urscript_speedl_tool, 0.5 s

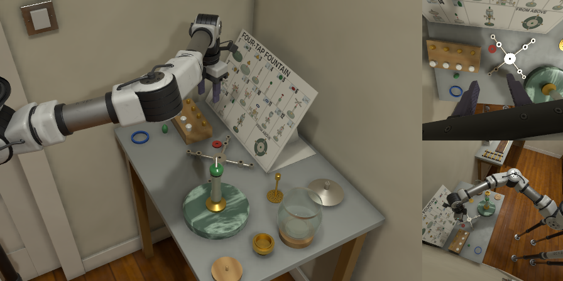R -10 838 1124, 0 100 0, 72 0 -69, 50. Base. Camera 1063, 0 67 74, 100 0 0

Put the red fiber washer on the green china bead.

speedl(in_tool([0.029, 0.012, 0.184, -0.01, 0.00, 1.15]), a=5)
rq_move(146)
set_base([0.000, 0.001, 0.000])
